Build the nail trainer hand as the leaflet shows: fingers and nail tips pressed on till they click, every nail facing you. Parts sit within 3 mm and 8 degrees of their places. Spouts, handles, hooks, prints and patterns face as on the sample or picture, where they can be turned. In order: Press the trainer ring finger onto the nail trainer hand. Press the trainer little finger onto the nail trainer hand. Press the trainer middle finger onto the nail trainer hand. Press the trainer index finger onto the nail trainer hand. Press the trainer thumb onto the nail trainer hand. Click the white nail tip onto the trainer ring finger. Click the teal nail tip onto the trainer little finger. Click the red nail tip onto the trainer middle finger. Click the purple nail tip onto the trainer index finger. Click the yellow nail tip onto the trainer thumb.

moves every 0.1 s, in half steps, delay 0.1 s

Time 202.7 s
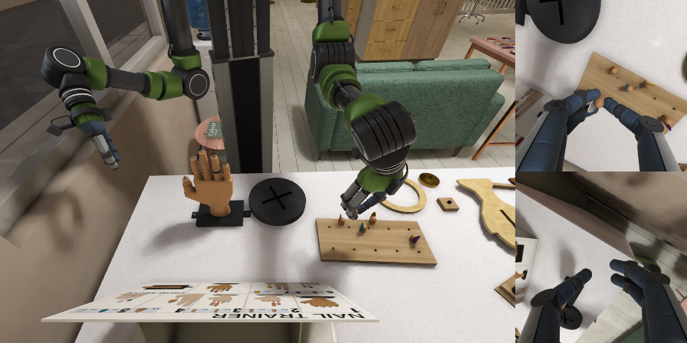C544 R404609370512598483445520581026t500478646i512521647m488521647e443592452 L553620337481598502595518525003t500511644i512491646m488490646e549568417

L377436523501586508500
L376436526501586506500
L376434526499586506500
L376436530497586506500
L377436531497586506500
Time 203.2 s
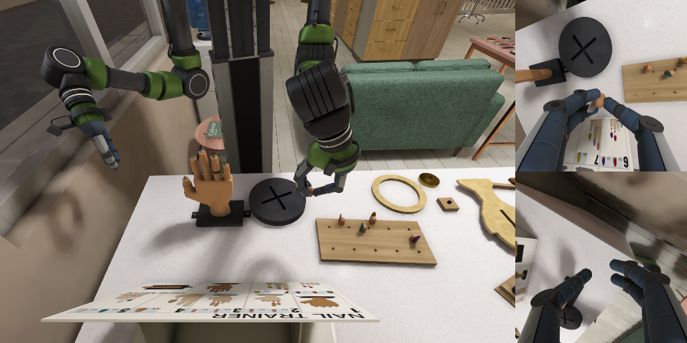C544 R404609370512598483445520581026t500478646i512521647m488521647e443592452 L526607341482597514591522465003t500510643i512491646m488490646e538571422

L379436533495586505500
L381436533495586503500
L383438536493586503500
L382440538493586503500
L386442538491586503500
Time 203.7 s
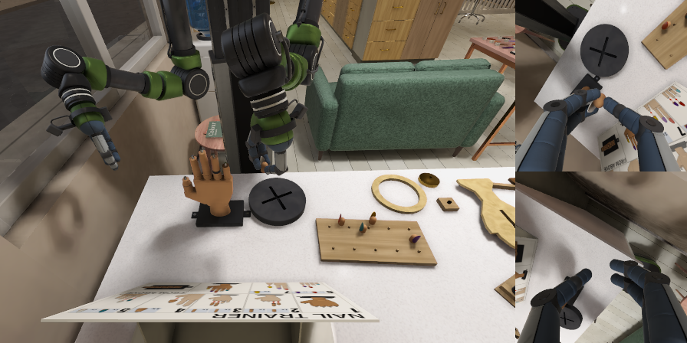C544 R404609370512598483445521581026t500478646i512521647m488521647e443592452 L501594348491598520553522418003t500510643i512491646m488490646e528571424

L391446537491584503500
L401454535491578503500
L414464533491570503500
L431480527493558503500
L448500522494546501500
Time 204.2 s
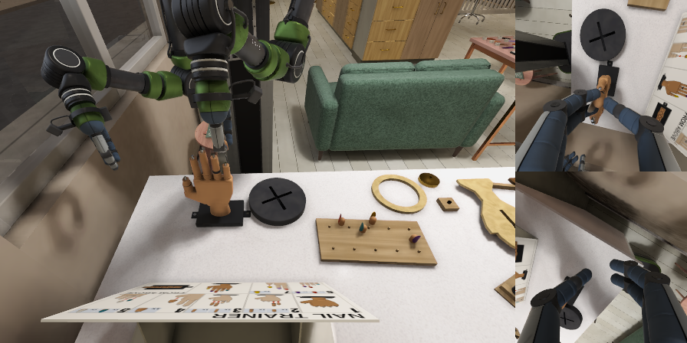C544 R404609370512598483445521581026t500478646i512521647m488521647e443592452 L480584355500599517499517401003t500510643i512491646m488490646e518570427

L467518515496530501500
L484528510
L495524505
hold
hold
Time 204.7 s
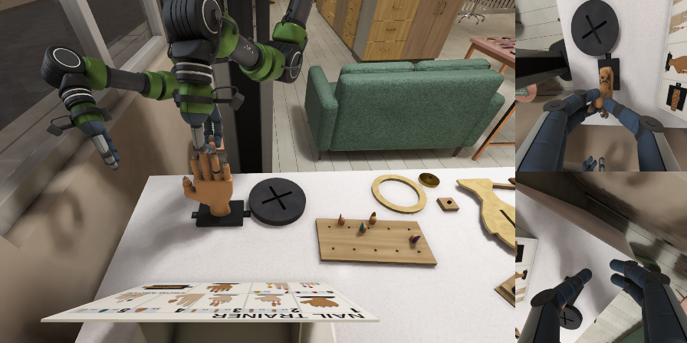C544 R404609370512598483445521581026t500478646i512521647m488521647e443592452 L474588357503599514482514403003t500510643i512491646m488490646e517571430

hold
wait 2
L502500502502504500500
L502502502506508499500
L502504500509512497500
L502504500509512497500
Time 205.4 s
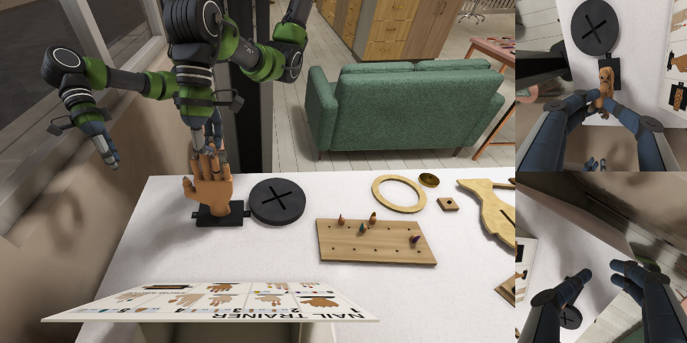C544 R404609371512598483445521581026t500478646i512521647m488521647e443592452 L474588357503599516480516403003t500510643i512491646m488490646e517571430

L502506502
L502510502502504498500
L501512504
L501514504
L501514504
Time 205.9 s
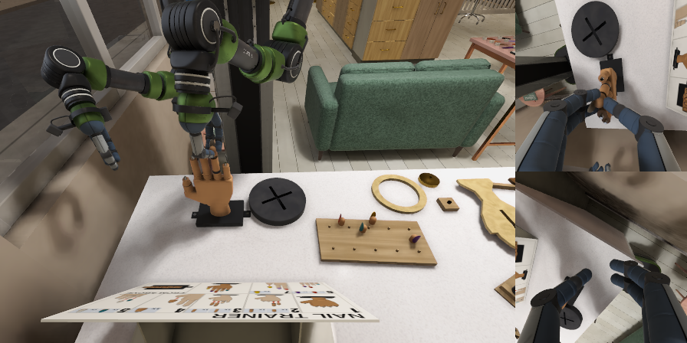C544 R404609370512598483445521581026t500478646i512521647m488521647e443592452 L474590357506598519476520405003t500510643i512491646m488490646e517570429

L502516502
L502518502
L502520502
L503524505
L503526505
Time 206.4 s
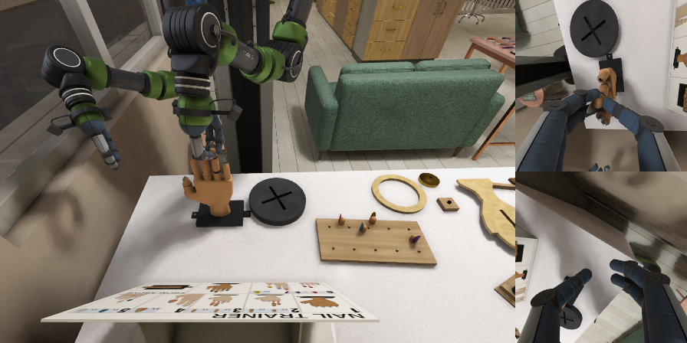C544 R404609371512598483445521581026t500478646i512521647m488521647e443592452 L474592356505598519475519405003t500510643i512490646m488489646e517570429

L504528503
L503528505
L503532505
L503538505
L503542505
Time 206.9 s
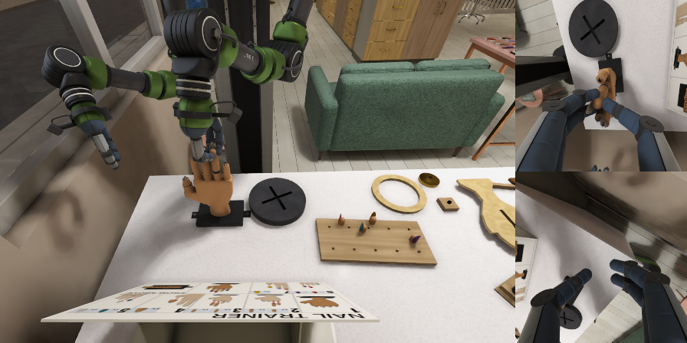C544 R404609371512598483445521581026t500478646i512521647m488521647e443592452 L474593356505598518475519405002t500509642i512490646m488489645e517570429

L502500498500500500500
Lt500477487
hold
hold
hold
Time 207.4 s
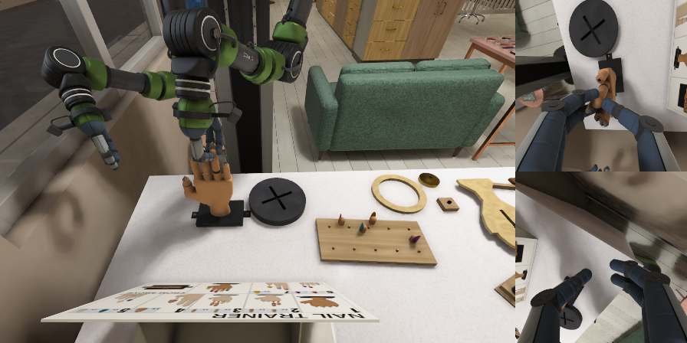C544 R404609370512598483445521581026t500478646i512521647m488521647e443592452 L474593356505598519475519405003t500508642i512489646m488488646e517570429

hold
L502500500
L500496500
hold
hold
hold
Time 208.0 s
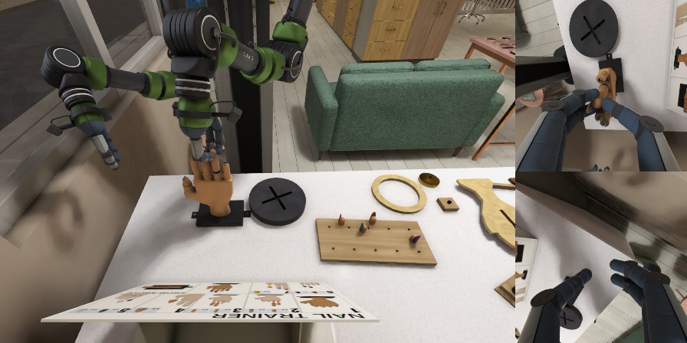C544 R404609370512598483445521581026t500478646i512521647m488521647e443592452 L474593356505598519475519405003t500509642i512489646m488488646e517570429

L502498502500500500500
hold
hold
R502500502
L502498502
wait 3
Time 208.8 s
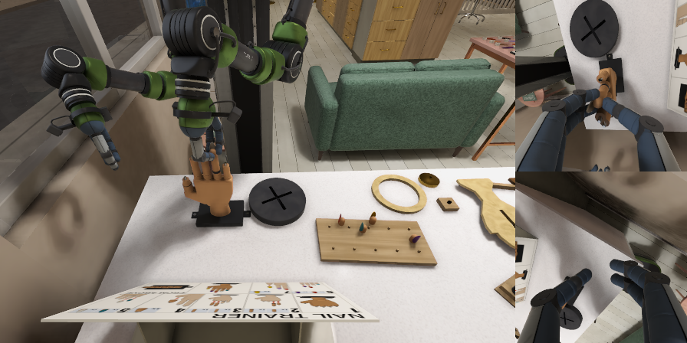C544 R404609370512598483445521581026t500478646i512521647m488521647e443592452 L474593356506598519475520405003t500509643i512489646m488488646e517570429

Lt500475485
Lt500479488i500520490m500520491
Lt500492496i500508496m500508496
Lt500507502i500495500m500495500
Lt500511503i500491501m500492501
Lt500512503i500490501m500492501
Lt500507502i500491501m500492501
Lt500502500
Li500499500m500499500
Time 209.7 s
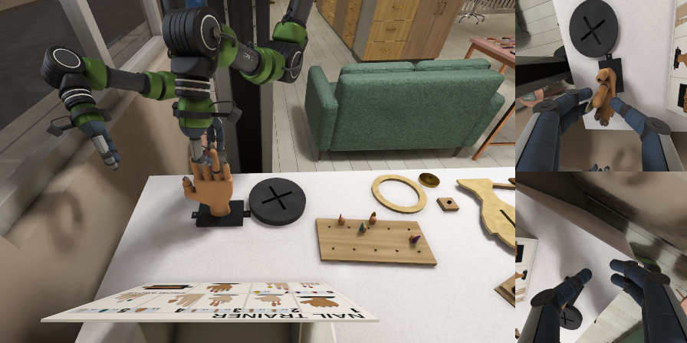C544 R404609370512598483445521581026t500478646i512521647m488521647e443592452 L474592356506598519475520405025t500521646i512479647m488479647e517570429

L502490502i500502500m500502500
L502478500
L502462498
L502448500
L519448497498490500500
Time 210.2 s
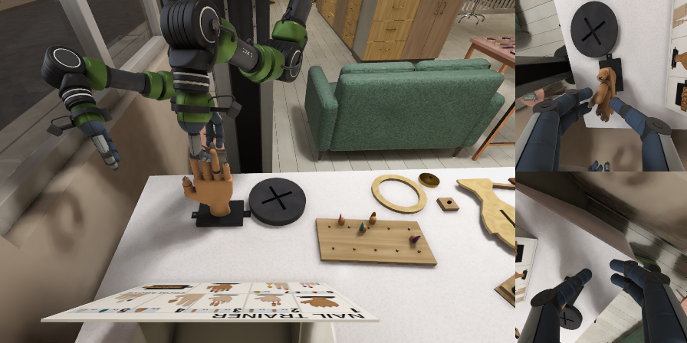C544 R404609370512598483445521581026t500478646i512521647m488521647e443592452 L474589356506598519475520405024t500521645i512480647m488480647e516570428

L544458493498476500500
L576484484498458498500
L599510480499446496500
L618536475499438494500
L626552472497434493500
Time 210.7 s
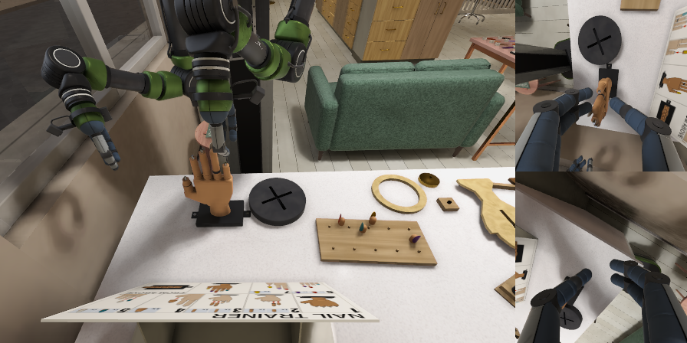C544 R404609371512598483445521581026t500478646i512521647m488521647e443592452 L486584353502598519499519402024t500521645i512480647m488480647e519569426

L632564473495432493500
L634568475495434493500
L633572477493434493500
L633572479493436493500
L633572481493436493500
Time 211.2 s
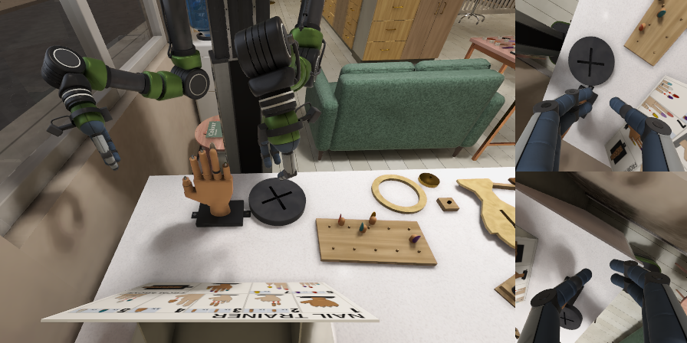C544 R404609370512598483445521581026t500478646i512521647m488521647e443592452 L513598346498599516545515412024t500521645i512480647m488480647e530574428

L634574483493436493500
L634572483491436492500
L634574485491438490500
L632574487489440490500
L629574491489440490500
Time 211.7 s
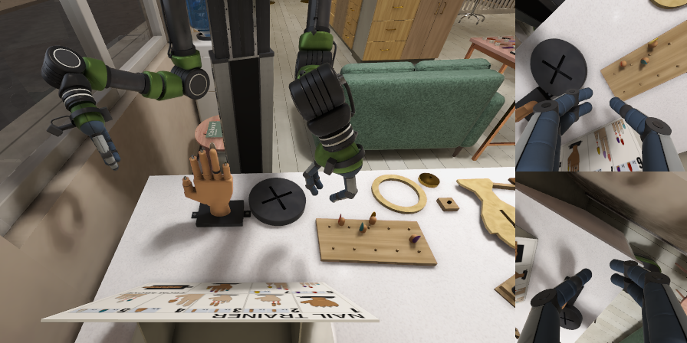C544 R404609370512598483445521581026t500478646i512521647m488521647e443592452 L540613342497599510580508441024t500521645i512480647m488480647e540577430

L619572493489444492500
L606566495489448494500
L588560496491458494500
L569556499493466495500
L546550501494476497500
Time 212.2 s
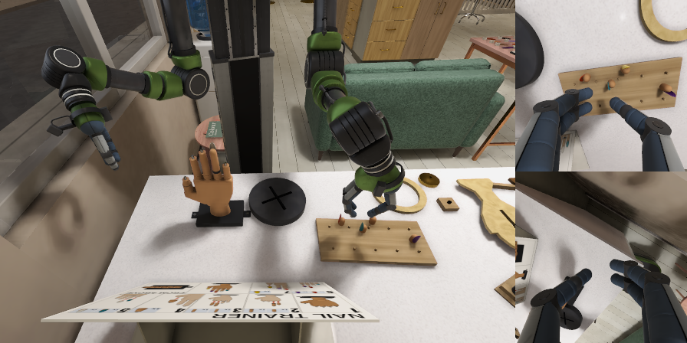C544 R404609370512598483445521581026t500478646i512521647m488521647e443592452 L563628340499600502597501474024t500521645i512480647m488480647e547578430

L526540502
L512528502
hold
hold
hold
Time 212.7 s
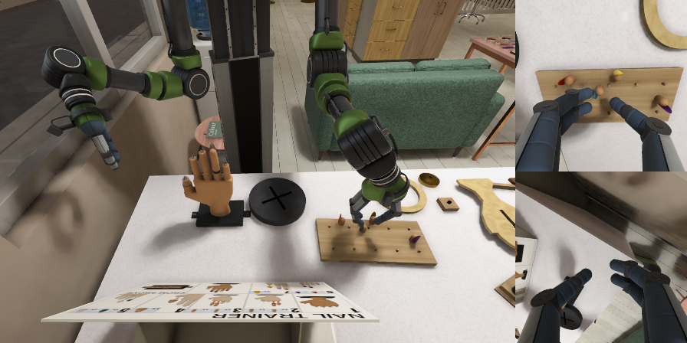C544 R404609370512598483445521581026t500478646i512521647m488521647e443592452 L568635340500600500598500482024t500521645i512480647m488480647e549577430

L500500502
L499508504
L499520504500498500500
L499530504
L499534504
L501534504
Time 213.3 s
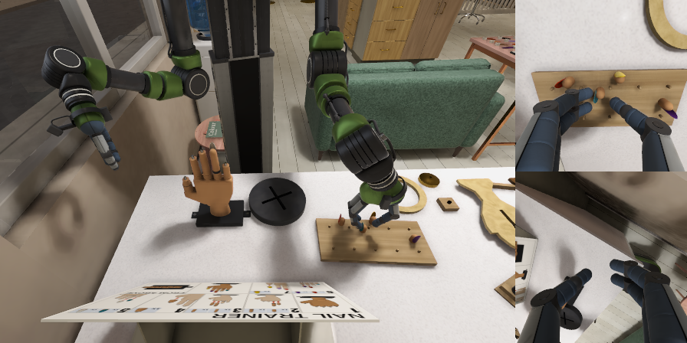C544 R404609371512598483445521581026t500478646i512521647m488521647e443592452 L567639340500600500599500483024t500521645i512480647m488480647e549577430

L501530504
L502520502
hold
hold
hold
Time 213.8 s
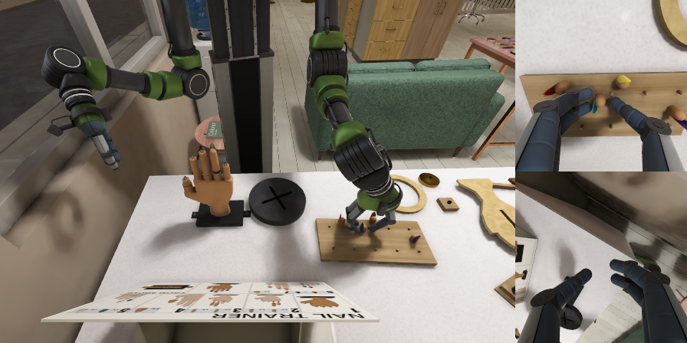C544 R404609370512598483445521581026t500478646i512521647m488521647e443592452 L567644340500600500599500483024t500521645i512480647m488480647e549577429

Lt500496500i500505500m500504500
Lt500495500i500506500m500505500
Li500506500m500505500
Lt500495500i500506500m500505500
Lt500495500i500506500m500505500
Lt500495500i500506500m500505500
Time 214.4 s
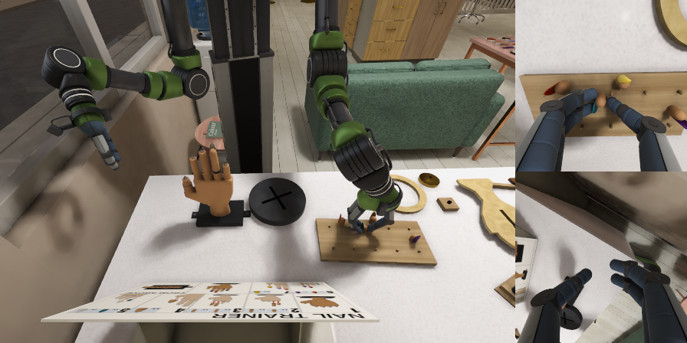C544 R404609370512598483445521581026t500478646i512521647m488521647e443592452 L567644340500600500599500483011t500515645i512487647m488486647e549577429

Lt500501500i500501499m500506500
Lt500489495i500510495m500509496
Lt500477488i500519491m500517492
Lt500474486i500519491m500517491
L502496502t500479489i500515493m500516492
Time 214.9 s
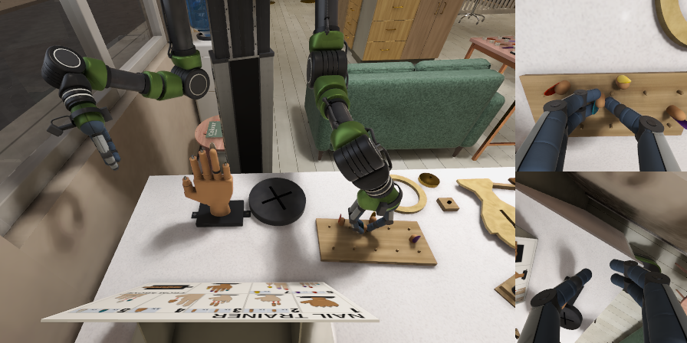C544 R404609370512598483445521581026t500478646i512521647m488521647e443592452 L567644340500600500599500483004t500512644i512491646m488490647e549577429

L500484502i500515493m500517491
L500470502
L493452503500502500500
L485440504500508500500
L463432506502522500500
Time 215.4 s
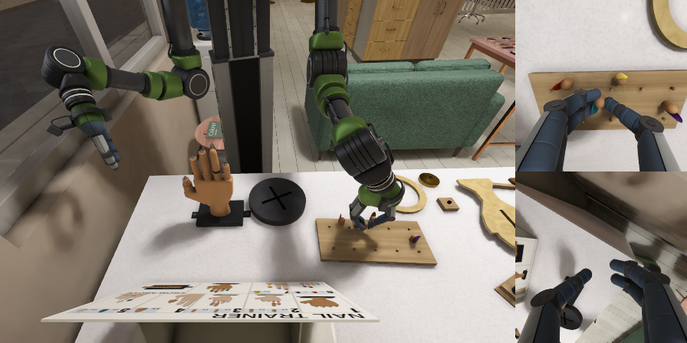C544 R404609370512598483445521581026t500478646i512521647m488521647e443592452 L567639340500600500598500483004t500511644i512491646m488489646e549577430

L438428508504536503500
L411424512508550503500
L390420515508558503500
L378416517507564505500
L371418520505568505500t500479489i500517493m500518491
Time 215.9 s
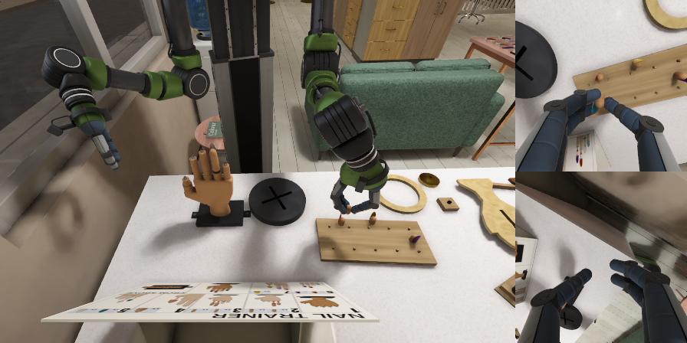C544 R404609371512598483445520581026t500478646i512521647m488521647e443592452 L551623342499600504589502454004t500511644i512491646m488489646e545579433

L369418521505570505500t500476487i500519491m500521490
L366418525503570505500t500473485i500521490m500523488
L366418527503570505500t500472483i500522488m500524487
L368418529501570504500
L368420529501570504500
